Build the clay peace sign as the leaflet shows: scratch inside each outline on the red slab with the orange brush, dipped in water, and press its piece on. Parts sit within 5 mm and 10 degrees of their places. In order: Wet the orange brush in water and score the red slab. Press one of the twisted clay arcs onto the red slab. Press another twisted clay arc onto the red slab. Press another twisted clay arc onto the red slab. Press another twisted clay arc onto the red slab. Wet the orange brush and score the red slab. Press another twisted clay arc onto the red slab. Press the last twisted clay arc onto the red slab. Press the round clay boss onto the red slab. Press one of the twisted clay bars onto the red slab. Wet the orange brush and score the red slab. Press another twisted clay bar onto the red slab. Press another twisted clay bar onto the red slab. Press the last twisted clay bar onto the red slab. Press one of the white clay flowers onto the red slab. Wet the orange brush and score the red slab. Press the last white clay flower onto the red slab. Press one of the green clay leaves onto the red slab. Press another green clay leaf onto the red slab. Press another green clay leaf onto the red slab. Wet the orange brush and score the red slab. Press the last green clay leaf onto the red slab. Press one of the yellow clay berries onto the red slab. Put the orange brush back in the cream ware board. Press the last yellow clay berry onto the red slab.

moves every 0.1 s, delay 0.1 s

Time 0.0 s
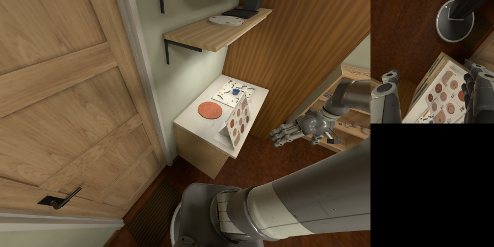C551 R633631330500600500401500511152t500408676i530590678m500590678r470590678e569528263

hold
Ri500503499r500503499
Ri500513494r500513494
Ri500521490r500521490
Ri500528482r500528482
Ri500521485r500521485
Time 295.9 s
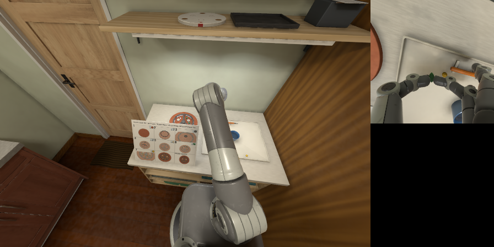C551 R554699419506600501598494517006t500484658i530600673m500512660r470601673e517578341

R446500513500493501500
R447500513500494500500
R446501514501493500500
R445501514501493501500
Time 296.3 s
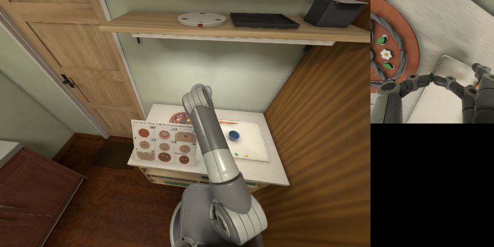C551 R530699425506600501596494528005t500484658i530600673m500512660r470601673e507582340

R446500514500493501500
R446500514500493501500
R447501513500493500500
R452500512500494500500
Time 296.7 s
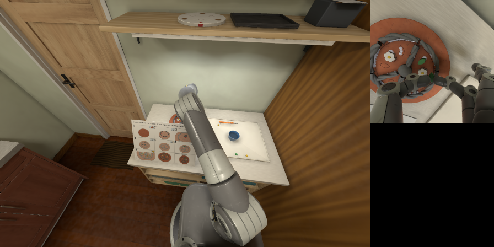C551 R506699432505600502592495538005t500484658i530600673m500512660r470601673e501591341

R458500511500494501500
R471500508501496501500
R483500504501498501500
R492500502
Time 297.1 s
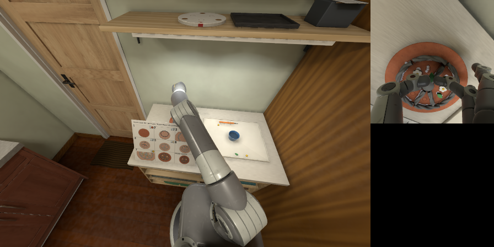C551 R490700436505600502589495545005t500484658i530600673m500512660r470601673e498598341

R498500501t500503499i500500501m500494497r500499500
hold
hold
hold
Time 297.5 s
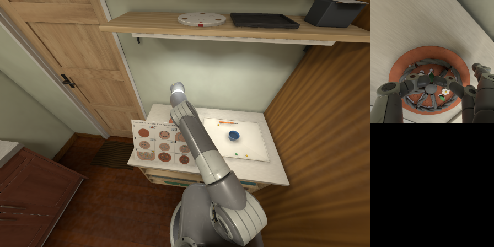C551 R489700436504600503589495545005t500483658i530601674m500512660r470600674e498598342

R500504501
R500508501500501500500
R501511501
R501510501
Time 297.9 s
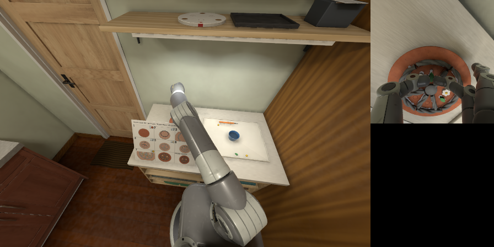C551 R489702436504600503589495545005t500483658i530600674m500512660r470600673e498600342

R500508500
R500505500500500499500t500503499m500496498
Rt500501499m500499499
Rt500499500m500501500
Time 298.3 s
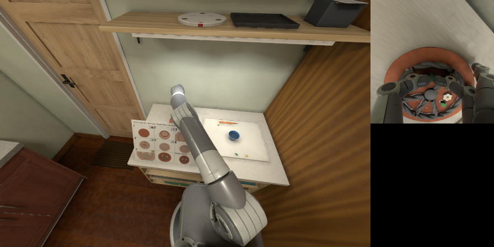C551 R489705437505600502589494545005t500483659i530600674m500512660r470600673e498603343

Rt500497500m500502500
Rt500496500m500504500
Rt500498500i500509495m500504500r500509495
Ri500515490r500515491
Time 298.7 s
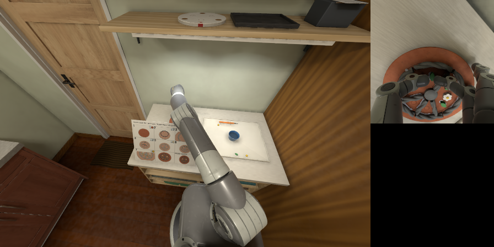C551 R489705437505600502589494545010t500481658i530600674m500514660r470600673e498602343

Ri500516490m500502500r500517490
Ri500514490r500514490
Ri500510492r500510492
Ri500506494r500507494
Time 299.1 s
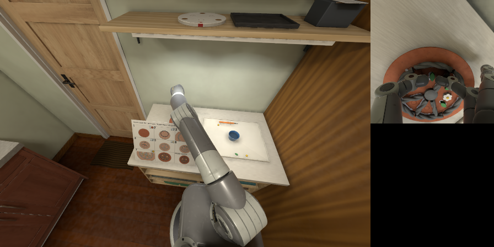C551 R489705437505600502589494545013t500480658i530619662m500517660r470618662e498602343

hold
Ri500506495
R500499500r500501499
R501494500i500503497
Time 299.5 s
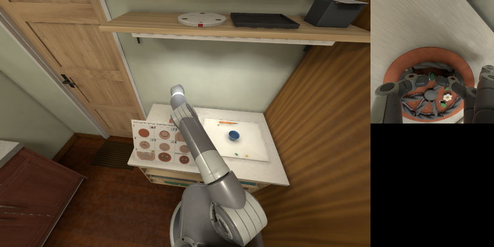C551 R489705436505600502589494545013t500480658i530620661m500517660r470624657e498602343

R502489501t500496500i500503497m500504500
R506488503501500499500t500488501m500512500
R512489505501500498500t500482502m500520504
R514491506501500497500t500480510m500521514
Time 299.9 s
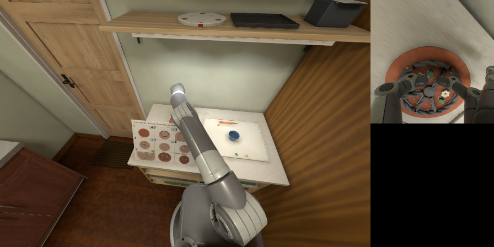C551 R491701437506600503589493545025t500475659i530624658m500523660r470624657e499600342

R515492507501500497500t500480515
R515492507502500497500m500511511
R515493507502500497500t500492508
R510497504501500498500
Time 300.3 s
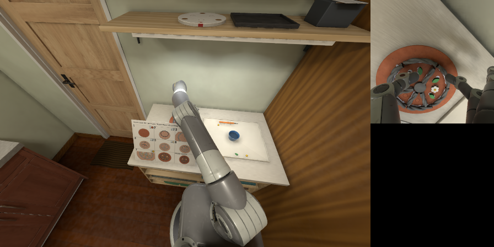C551 R498697440510599506589488544066t500454673i530624657m500543675r470624657e500599343

R506503503500500498500m500501501
R503507501
R501508500
R500504500
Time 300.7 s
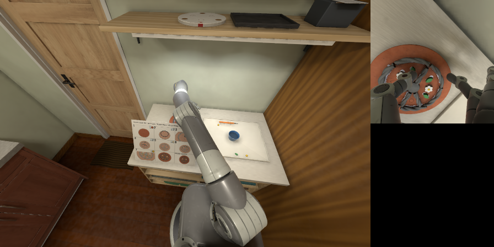C551 R500699441513599506589486544070t500452675i530624657m500545676r470624657e501601344

hold
hold
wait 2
R500495500
R502490500t500504495m500496494
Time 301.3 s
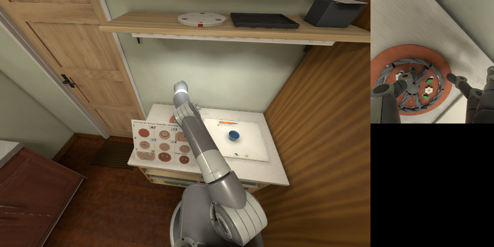C551 R500699442512599506589486544070t500452674i530624657m500545677r470624657e501601344

R509489498501497500500t500509489m500488483e498486496
R519493495500494501500t500512484e501482495
R534497492499490501500t500511487m500490489
R546499490499486501500m500490497
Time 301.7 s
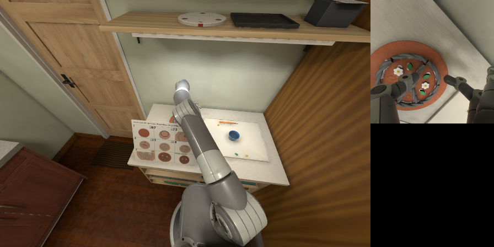C551 R506695440511599507586487550048t500462664i530624657m500533661r470624657e503593342

R553499488499484501500m500488500
R556499487499483501500t500502499m500489500
R557500487499483501500t500504501m500495500
R557500488499483501500t500506502m500497500
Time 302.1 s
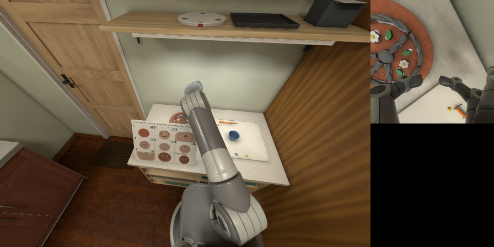C551 R530695435508599508570489570030t500468656i530624657m500522660r470624657e515581342

R557500487499483501500t500506501
R557500487498483501500t500505500
R556499487498483501500t500504500
R557499488498483500500t500504500
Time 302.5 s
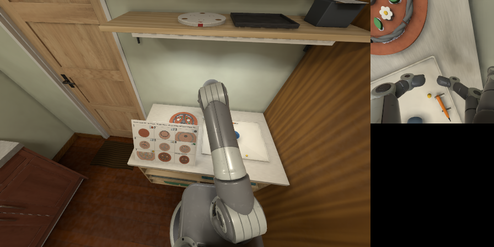C551 R555695429504600508549491587023t500474658i530624657m500520660r470624657e532574342

R557500487498483500500t500500499m500498499
R555500488499484501500t500503498i500496503m500493497r500496504
R550500489499485501500t500501499i500501500m500498499r500500501
R543500490499487500500t500504499i500497503m500495498r500496504
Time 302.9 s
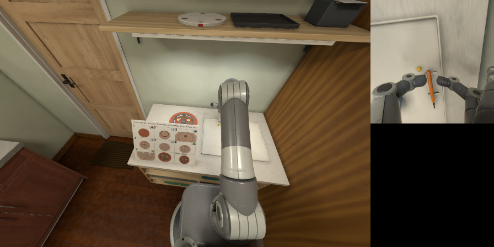C551 R579695423502600506525493597017t500476657i530622659m500517659r470624658e549573341

R530500494499491500500t500501501i500503498m500504502r500501498
R518500496499495500500t500501501
R508500498
Rr500505496
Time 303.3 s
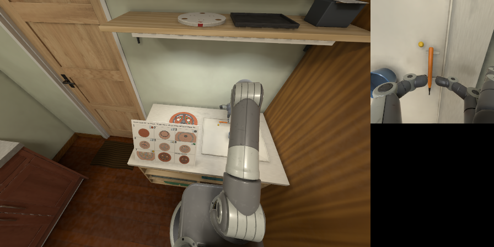C551 R591696421500600505513495599017t500478658i530625657m500519660r470620661e555574341

Rr500505496
hold
Rr500503497
hold
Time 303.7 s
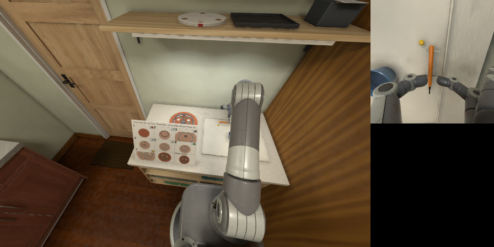C551 R591695421501600505513495599018t500478658i530625657m500520660r470624658e555574341

hold
R500506499
R501513499
R501520499e499511506
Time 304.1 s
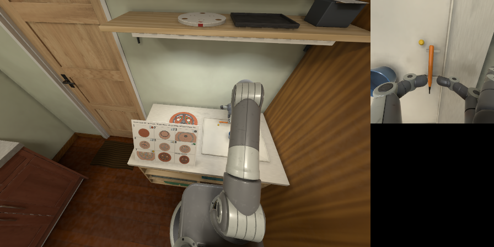C551 R591697421501600505513495599018t500478658i530625657m500520660r470624657e556575342

R501523499
R500519500
R499512500
R500505500
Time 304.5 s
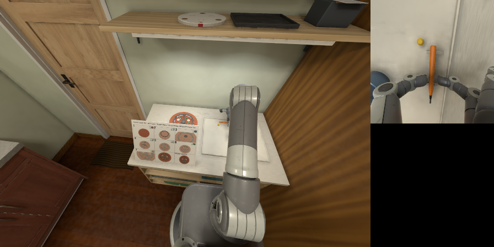C551 R591706420501600505513495599018t500478658i530625657m500520660r470625657e556580344

hold
hold
Rt500504500m500496500
Rt500505500m500495500
Rm500495500
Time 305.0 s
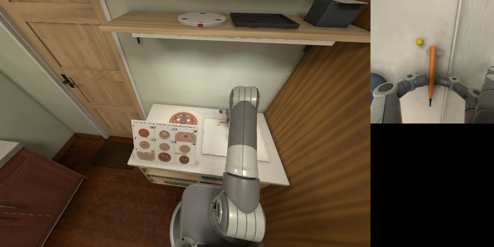C551 R591707420501600505513495599016t500479658i530625657m500518660r470625657e556580344

Rt500504500m500495500
Rt500503500m500495500
Rt500499500m500498500
Rt500500499i500499501m500497498r500499501
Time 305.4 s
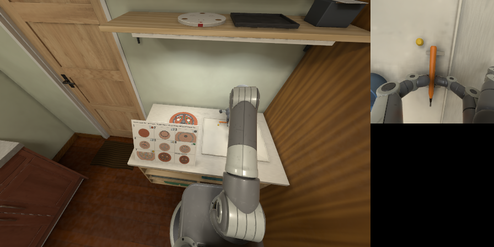C551 R591707420501600505513495599007t500483658i530625657m500514661r470625657e556580344

Rt500502498i500496503m500495496r500494505
Rt500504497i500491507m500493495r500493506
Rt500503498i500492507m500496498r500492506
Ri500492506r500492506
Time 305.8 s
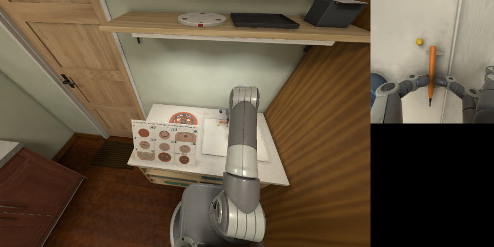C551 R591707420501600505513495599006t500483657i530619662m500512659r470619661e556580344

Ri500492506r500492506
Rt500503499i500496503m500496499r500492505
Ri500501499m500495499r500492505
Rt500504498i500503498m500494498r500492505
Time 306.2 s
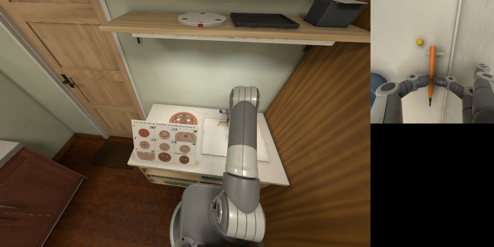C551 R591706420501600505513495599006t500483657i530608670m500512659r470610668e556580344

Rt500505498i500501499r500492505
Rr500492505
R500500500t500506497m500492496r500494503
R500495500i500504497m500491496r500498501
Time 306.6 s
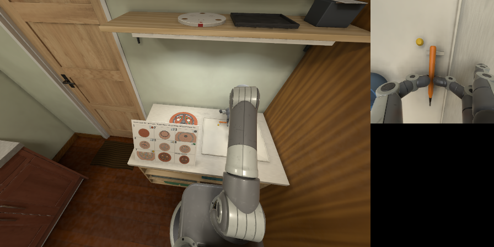C551 R591706420501600505513495599005t500483657i530606672m500512659r470601674e556580344

R500487499t500507496i500507495m500490495r500502498
R499473495501503504500t500508496m500489495r500504498
R497462489502507508500m500488494r500504498
R497458478504514515500t500509496r500502499
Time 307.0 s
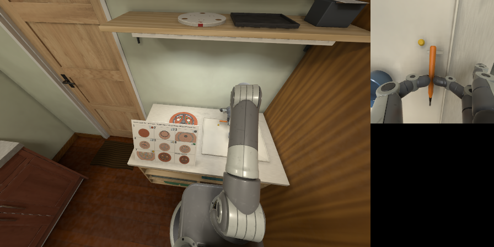C551 R591698419497600506517494598005t500484658i530607671m500512660r470602673e557572339

R494461469507520522500t500510495m500486493
R493469464510523525500i500504497m500485492r500499501
R492479463512524525500
R492488465513523523500t500511493i500503498m500483490r500497501e534474458
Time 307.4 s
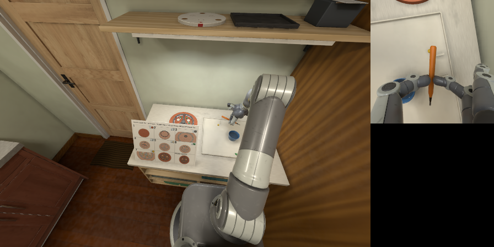C551 R587683406472593524547492588005t500484658i530607671m500512660r470603672e570554321

R493494468513520520500e531483463
R495498477510514514500t500512492i500503498m500482489r500497501
R497500486506509509500i500501499r500497502
R498501494503504505500
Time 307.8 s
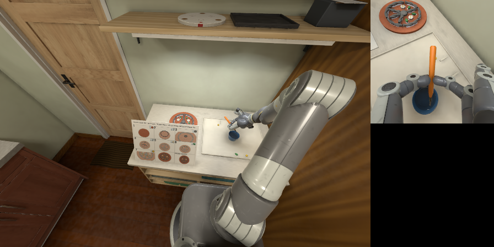C551 R584680395460578548570492571005t500484658i530608670m500512660r470599674e580549309

R499501498t500513492m500481489r500496502
hold
hold
hold
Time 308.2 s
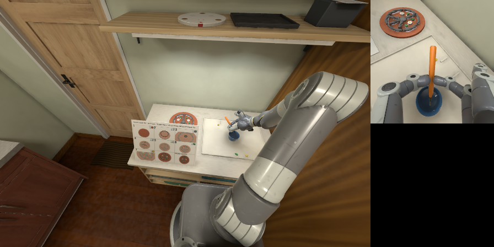C551 R584680394459576550572493569004t500484658i530604673m500512661r470595676e581549309

R499505500
R499512500
R499519500
R500523500
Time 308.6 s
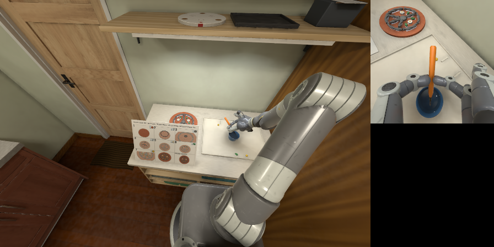C551 R583684394459576550571493570004t500484659i530604673m500512661r470595676e583552311

R500521499
R500513500
R500500500
R499488500
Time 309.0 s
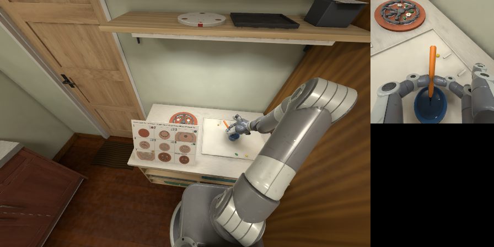C551 R583692394459576550571494570004t500484659i530604673m500512661r470595676e586555312

R497478501
R492475502
R479483506501498501500
R465494510502497501500
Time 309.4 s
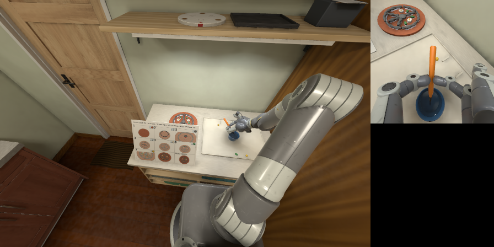C551 R581683395459576550571493570004t500484659i530604673m500512661r470595676e581550310

R454499515502496501500
R447501516503495502500
R443501516503495502500
R444501516503495502500
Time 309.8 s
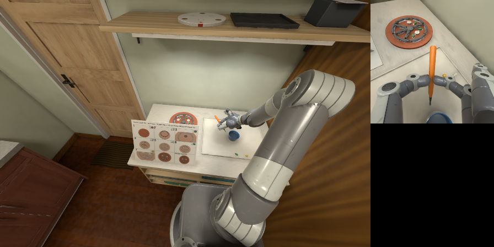C551 R559682401453573550567492574004t500484659i530604673m500512661r470595676e576550314

R443501517503495502500
R443501517503495502500
R444501517502495502500
R444501517502496502500
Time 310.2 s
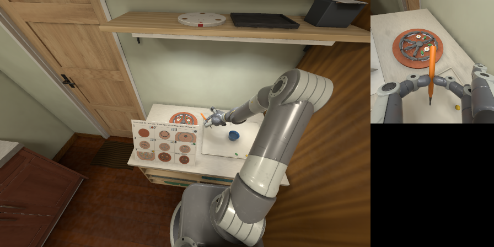C551 R534683409448570548561491579004t500484658i530604673m500512661r470595676e570553320

R443501516503496502500
R444500517503495502500
R445501516502495503500
R444501517503495503500
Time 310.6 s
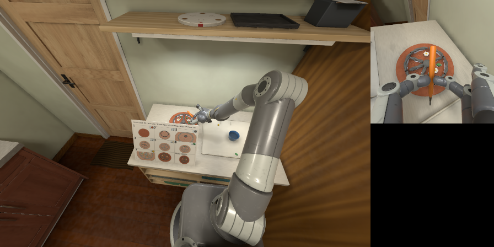C551 R509683416442567546555490583004t500484658i530604673m500512661r470595676e563559328

R444501517503496503500
R445501517502496502500
R448501516502496502500
R454500514502496502500
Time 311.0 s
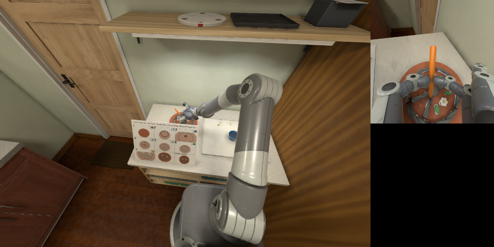C551 R484684424436563544549490586004t500484658i530604673m500512661r470595676e554566336

R468500509502498502500
R482500506501499501500
R493499503
hold
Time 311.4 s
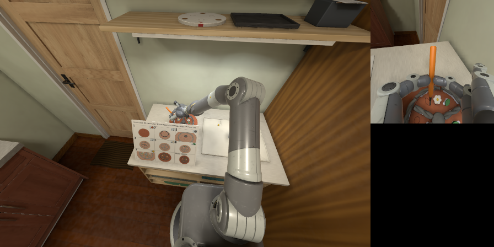C551 R471684428433561543546489588004t500484658i530604673m500512661r470595676e550569339

hold
hold
hold
hold
